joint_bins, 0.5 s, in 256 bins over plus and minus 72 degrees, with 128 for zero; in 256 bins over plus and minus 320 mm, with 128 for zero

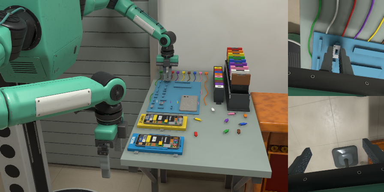R joints 63 79 -79 132 -104 82 -127, 395 -359 149, 0 0 -100, 0 100 0, 110. L joints 73 84 -105 102 81 -60 -68, 436 551 32, 0 0 -100, 100 1 0, 14. Torso joints 693. Base. Camera 626 -1063 666, -18 89 -41, 98 18 -3

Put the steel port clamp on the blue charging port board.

128 128 128 128 128 128 128 255 140 122 121 149 120 119 156 27 128 128 128 128
